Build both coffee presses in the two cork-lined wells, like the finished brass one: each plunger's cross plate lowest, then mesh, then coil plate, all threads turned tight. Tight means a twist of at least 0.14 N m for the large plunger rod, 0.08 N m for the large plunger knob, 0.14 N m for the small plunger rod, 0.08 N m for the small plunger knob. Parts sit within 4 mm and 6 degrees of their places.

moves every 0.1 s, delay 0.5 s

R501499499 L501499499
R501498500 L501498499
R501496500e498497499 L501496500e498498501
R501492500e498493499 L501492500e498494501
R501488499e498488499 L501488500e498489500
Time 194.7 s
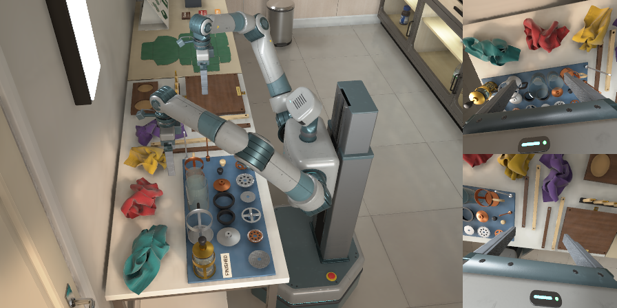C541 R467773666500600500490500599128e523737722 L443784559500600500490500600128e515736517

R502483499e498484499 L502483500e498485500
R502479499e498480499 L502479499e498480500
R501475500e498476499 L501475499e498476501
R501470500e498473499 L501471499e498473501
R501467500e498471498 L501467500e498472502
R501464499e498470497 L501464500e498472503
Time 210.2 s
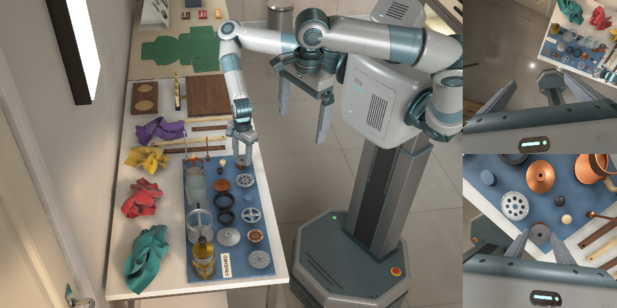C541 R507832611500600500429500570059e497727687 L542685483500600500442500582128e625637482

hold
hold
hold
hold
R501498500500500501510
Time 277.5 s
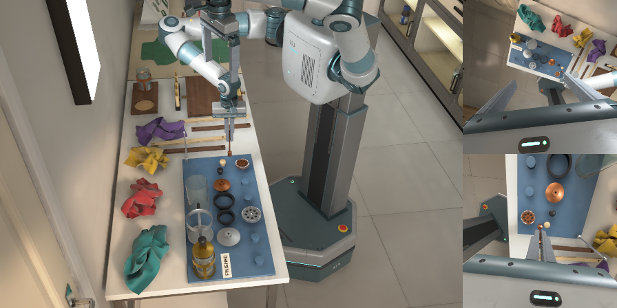C541 R498806614500600500402500478005e440715670 L490685550500600500444500583128e573636549

hold
hold
hold
R501503501
R500506501500500499500
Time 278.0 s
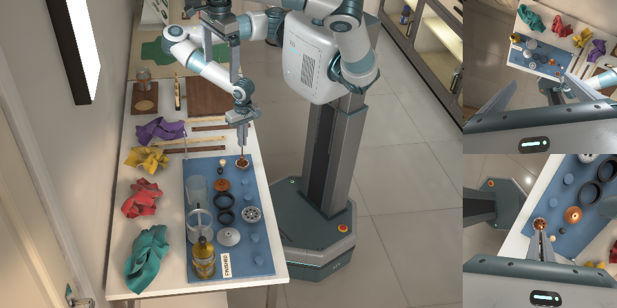C541 R507810611500600500414500449005e443719660 L490685550500600500444500583128e573636549

R500509501
R500509501
R501507501
hold
hold
hold
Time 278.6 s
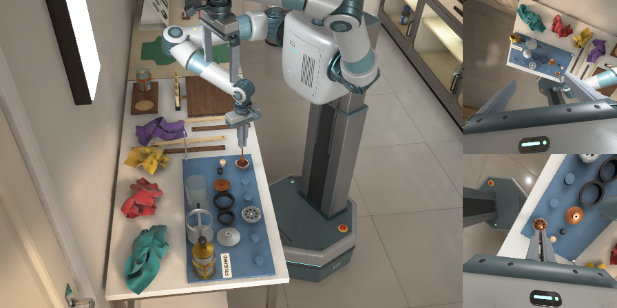C541 R507812611500600500414500449005e443720660 L490685550500600500444500583128e573636549

hold
R501502501
R501502501500504500500
R501503501500522500500e499506502
R501503501500545500500
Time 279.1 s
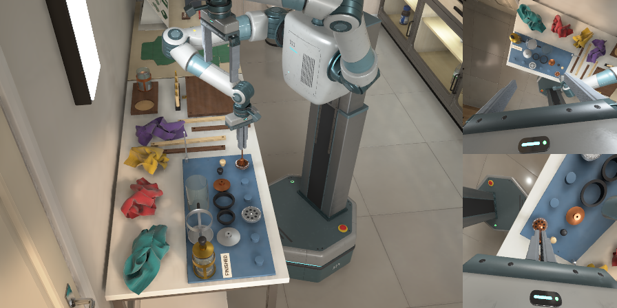C541 R507814611500600500414500449005e443722661 L490685551500600500444500583128e573636549

R501503501500563500500
R500503501499572500500
R500503501499574500500e498518507
R500503501499575500500
R500503500500576500500
R500503500500576500500
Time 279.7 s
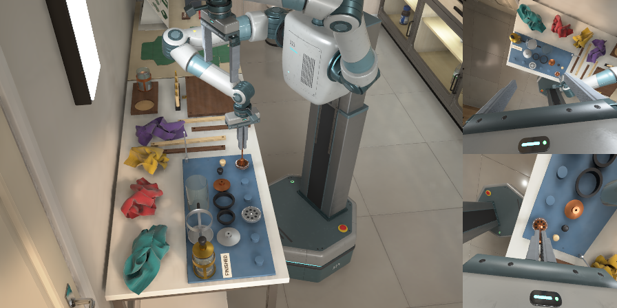C541 R507814611500600500404500473005e443722661 L490685551500600500444500583128e573636549

R500503500500576500500
R500503501500576501500e499519506
R500503501500576501500
R500503501500576501500
R500503501500576500500
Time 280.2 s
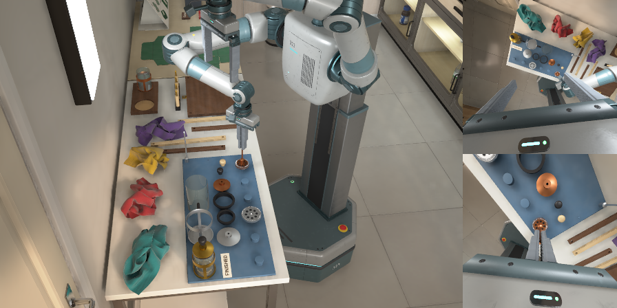C541 R507814611500600500433500574005e442730663 L490685551500600500444500583128e573637549

R499503502500576500500
R500503502500576500500
R500503502500576500500e502520506
R500503502500576501500
R500503502500576500500
